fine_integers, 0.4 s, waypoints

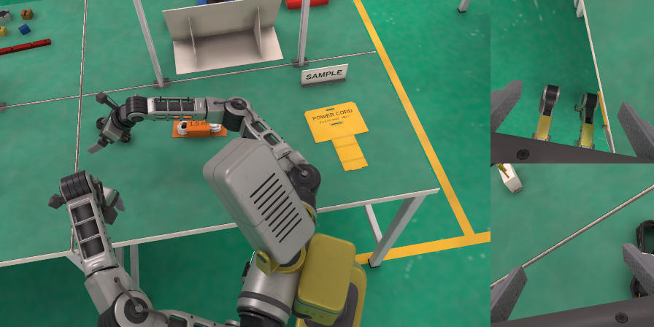R 703 -228 134, 73 19 -66, 17 -98 -11, 110. L 477 67 218, 0 0 -100, 0 -100 0, 110. Base. Camera -28 357 1201, 21 -49 -85, -95 -32 -4
70342,-22797,13448,-27122,-1645,-12144,11000,47743,6667,21823,31414,-5,-6,11000,0,0,0

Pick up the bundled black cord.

67666,-24241,10448,-29430,1557,-8264,11000,47745,6653,21812,31415,-6,-4,11000,-20,-2,-3
